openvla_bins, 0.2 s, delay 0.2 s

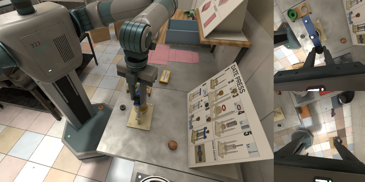R -349 133 206, 3 66 75, -61 61 -51, 128. L 4 30 546, 3 66 75, 88 33 -33, 31. Base. Camera 1473, -3 -66 -75

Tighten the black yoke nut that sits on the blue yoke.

128 128 128 128 128 128 255 128 128 128 131 184 191 45 128 128 128
